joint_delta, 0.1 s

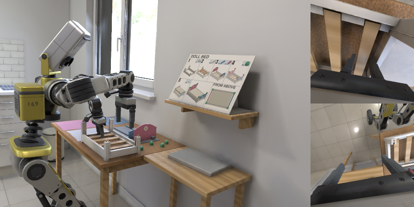R joints 46 107 -29 131 -70 95 -149, 261 -377 247, 0 0 -100, 0 100 0, 110. L joints 86 28 -108 121 -114 77 -82, 349 65 49, 17 0 -98, 0 100 0, 40. Torso joints 363. Base. Camera -316 -1362 547, 60 78 -18, 80 -60 6

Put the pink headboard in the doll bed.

R500500502499501502500500 L530505519516538515497500 T499 B500500500
